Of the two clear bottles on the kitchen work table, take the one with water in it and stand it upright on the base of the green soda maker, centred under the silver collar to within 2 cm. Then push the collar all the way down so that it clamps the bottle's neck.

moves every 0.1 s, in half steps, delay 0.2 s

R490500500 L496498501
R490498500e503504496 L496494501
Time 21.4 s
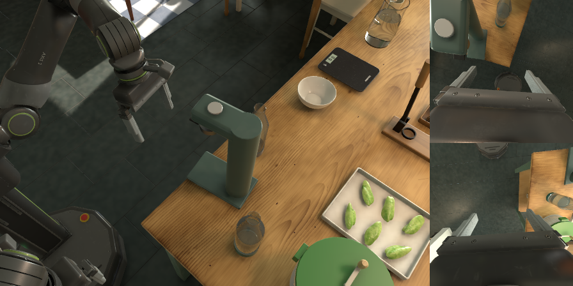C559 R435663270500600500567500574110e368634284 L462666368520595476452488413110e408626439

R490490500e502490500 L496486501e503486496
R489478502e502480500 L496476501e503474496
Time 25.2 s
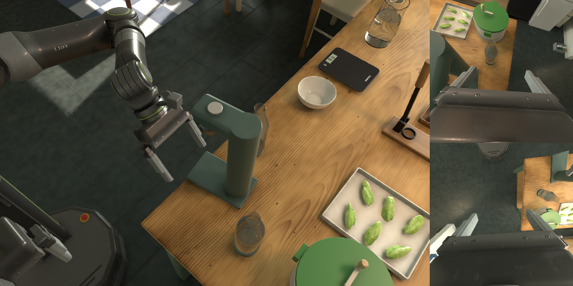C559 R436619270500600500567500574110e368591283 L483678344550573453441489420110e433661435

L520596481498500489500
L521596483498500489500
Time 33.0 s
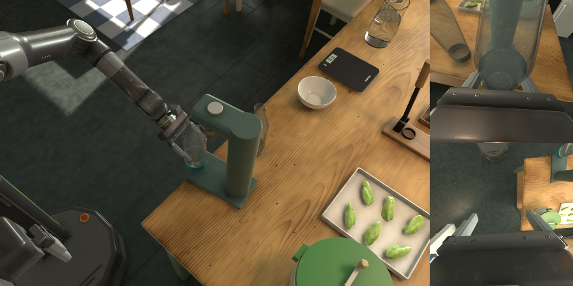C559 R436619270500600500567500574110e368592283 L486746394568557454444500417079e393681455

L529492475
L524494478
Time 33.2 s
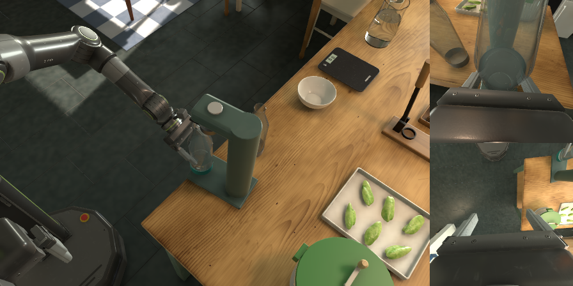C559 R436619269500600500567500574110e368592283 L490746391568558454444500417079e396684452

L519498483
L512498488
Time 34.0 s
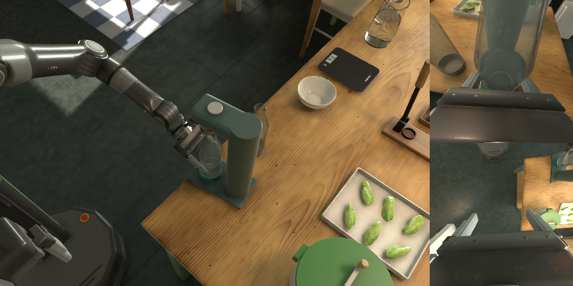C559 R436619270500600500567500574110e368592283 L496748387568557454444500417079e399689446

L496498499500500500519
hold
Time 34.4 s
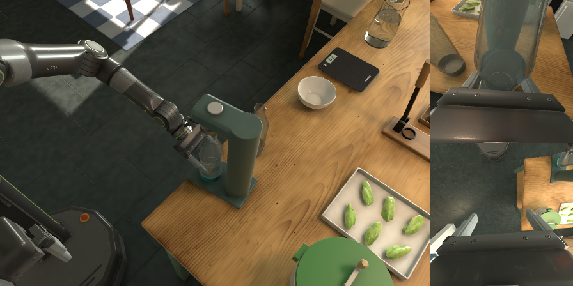C559 R435619270500600500567500574110e368592283 L496748386568557454444500417079e399690446

hold
hold
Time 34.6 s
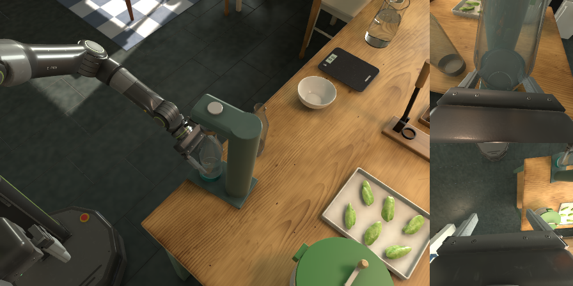C559 R435619269500600500567500574110e368592283 L496748386568557454444500417098e399690446

hold
L494496499
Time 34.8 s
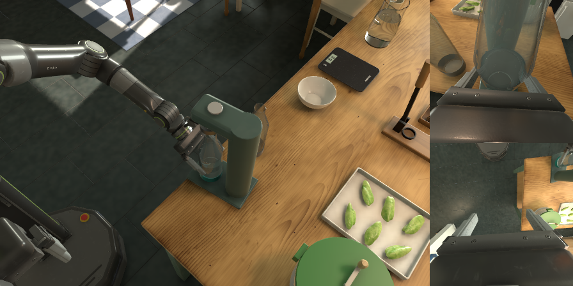C559 R436619270500600500567500574110e368592283 L496748386568557454444500417098e399690446

hold
hold
hold
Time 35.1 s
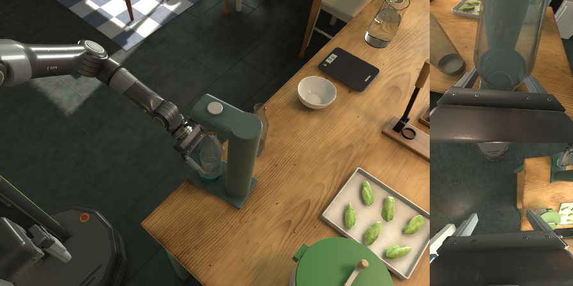C559 R435619270500600500567500574110e368592283 L496748386568557454444500417098e399690446

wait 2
L494494499
L492492499
hold
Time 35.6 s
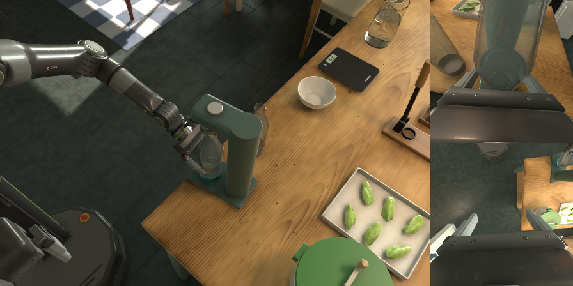C559 R436619270500600500567500574110e368592283 L496748386568557454444500417098e399690446

hold
L492496501
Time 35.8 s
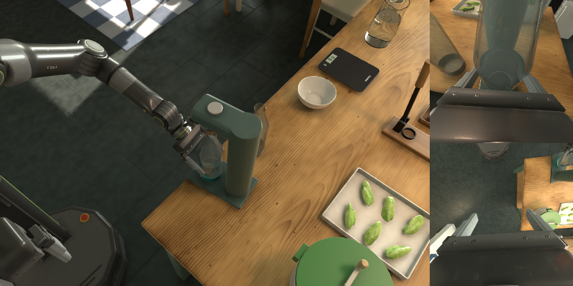C559 R435619270500600500567500574110e368592283 L496748386568557454444500417098e399689446

L476494512500498500500
L457490525502496500500
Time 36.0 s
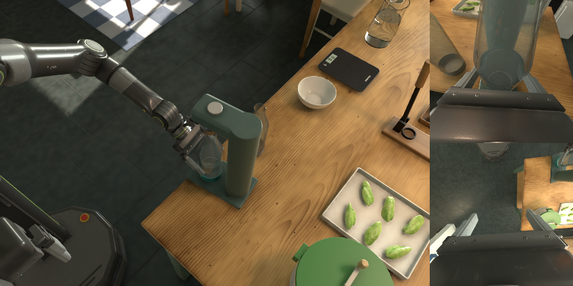C559 R435619270500600500567500574110e368592283 L495748386568557454444500417098e399689446

L444480531502496502500
L436468531501494506460
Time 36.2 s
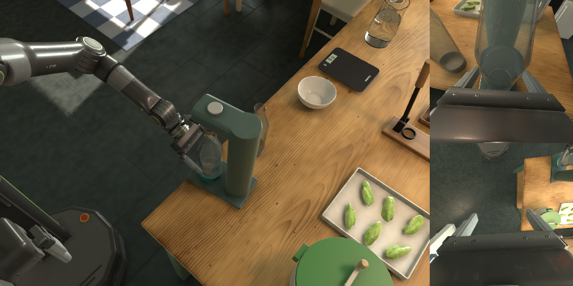C559 R436619269500600500567500574110e368592283 L493748388568558455445500417098e397688448

L439454524502488514460
L449446513502482521460
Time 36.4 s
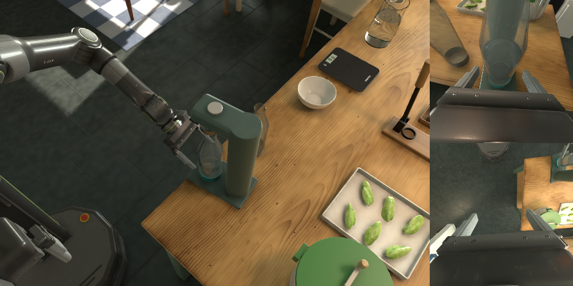C559 R436619270500600500567500574110e368592283 L486745392568559456446500416098e394684453

L462442506506478523500
L471440501508474522500
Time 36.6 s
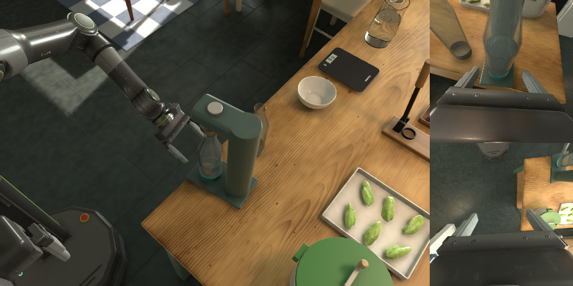C559 R435619270500600500567500574110e368592283 L479738395565565462453497412097e395670461

L476438498509470516460
L478434498510466510460
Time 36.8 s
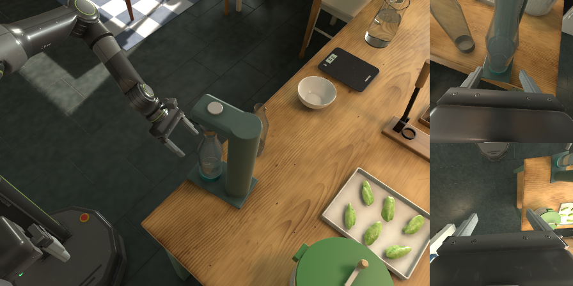C559 R435619270500600500567500574110e368592283 L476732395563572471462496408068e400659462

L480428499510466504460
L482424499508466499460
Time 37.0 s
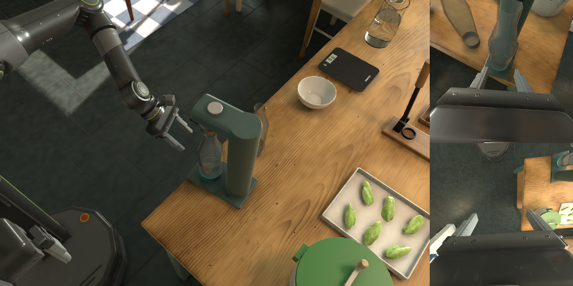C559 R436619269500600500567500574110e368592283 L474725395563576482474498403058e406651461

L486422498505466493460
L490418496502466486466
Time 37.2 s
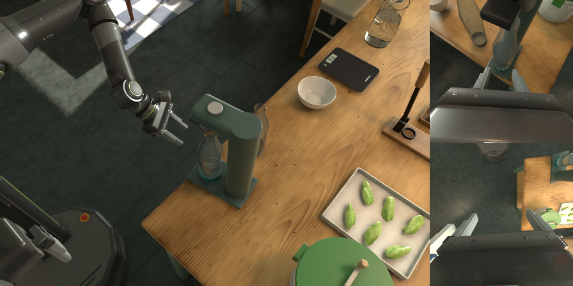C559 R435619269500600500567500574110e368592283 L473719394564576490483501401041e409647461

L496418497500466486500
L503422496498468487500
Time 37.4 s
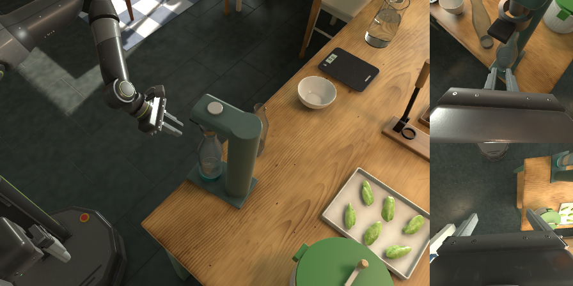C559 R435619270500600500567500574110e368592283 L471710394567574500496503400018e413640458

L511430498497470491500
L518440503499474496500
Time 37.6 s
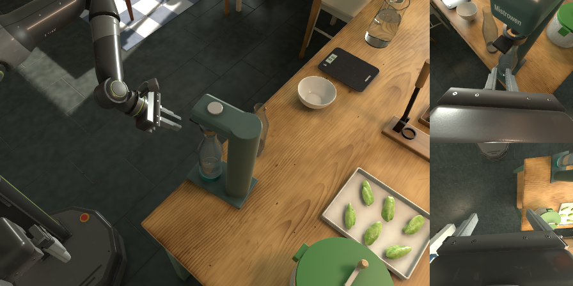C559 R435619269500600500567500574110e368592283 L472699393571569510512502401018e419636454

L527456507498480500500
L535472508497484504500
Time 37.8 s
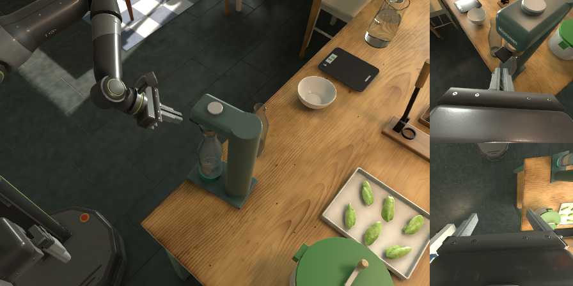C559 R435619269500600500567500574110e368592283 L474693393571568517523501403000e421634452

L533486510
L525496510500496502500
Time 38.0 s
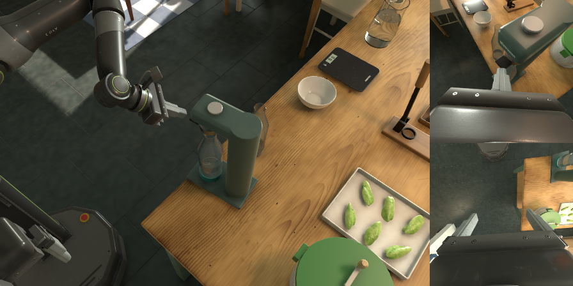C559 R435619269500600500567500574110e368592283 L477690393569569520528500404000e422633451

L511498508
hold
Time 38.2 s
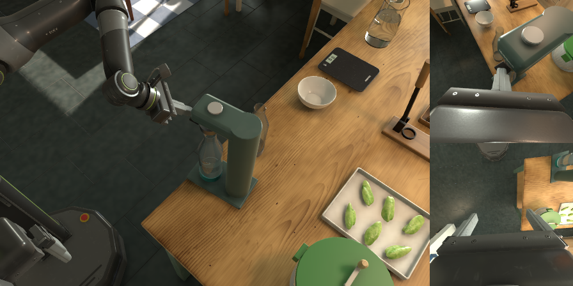C559 R436619269500600500567500574110e368592283 L481690394568570522530500405000e423633451

hold
hold
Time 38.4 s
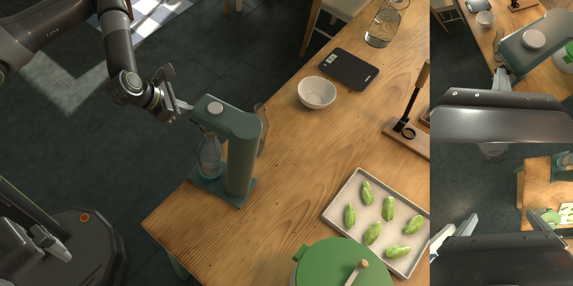C559 R436619270500600500567500574110e368592283 L483690395567571522531500405000e423635451

hold
hold
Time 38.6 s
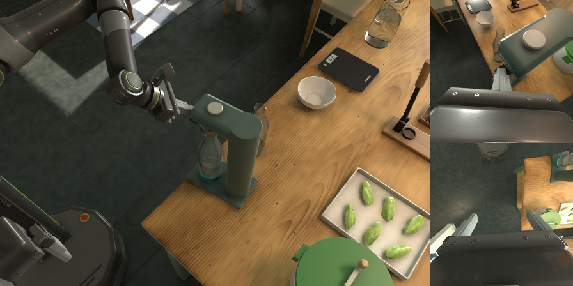C559 R436619270500600500567500574110e368592283 L482690395567570522531500405000e423634451

L497498504
L497498506
hold
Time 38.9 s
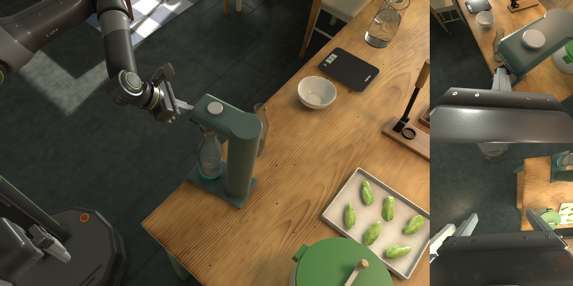C559 R435619269500600500567500574110e368592283 L482690395567570522531500405000e423634451

hold
hold
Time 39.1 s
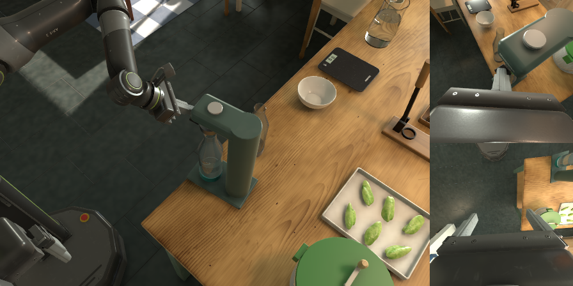C559 R436619270500600500567500574110e368592283 L483690395568570522531500405000e423633451

L501504504
L507514507
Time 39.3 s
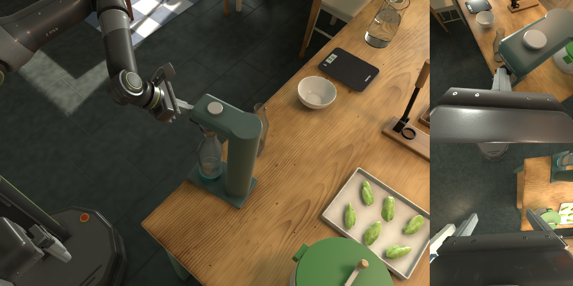C559 R436619270500600500567500574110e368592283 L483690395567570522531500405000e423633451

L505520507
L501524504
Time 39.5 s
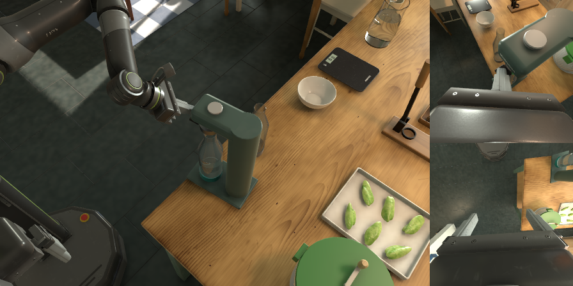C559 R435619269500600500567500574110e368592283 L483691395567570522531500405000e423635451

L499526504
L498526502
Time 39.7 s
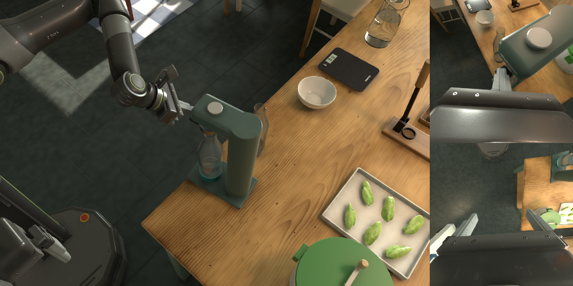C559 R436619269500600500567500574110e368592283 L484693396567571522531500405000e422640451

L498528502
L498528502
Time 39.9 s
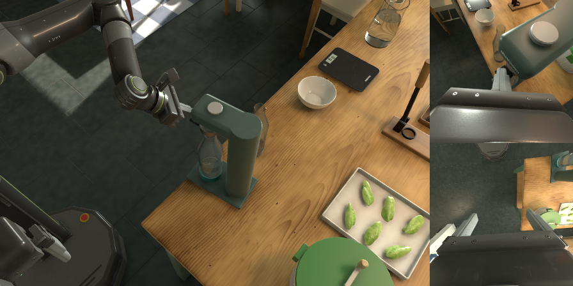C559 R435619270500600500567500574110e368592283 L484696396568570522531500405000e421647452

L496524501
L496520501
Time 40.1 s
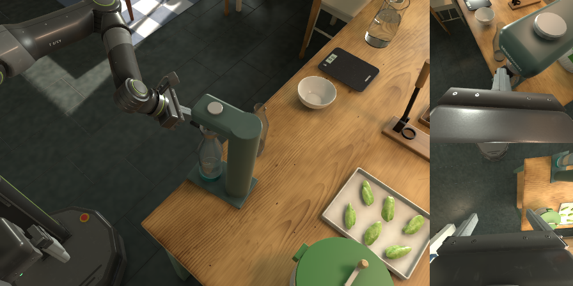C559 R435619269500600500567500574110e368592283 L484700396568570522531500405000e419656451

L496518501
L496516501
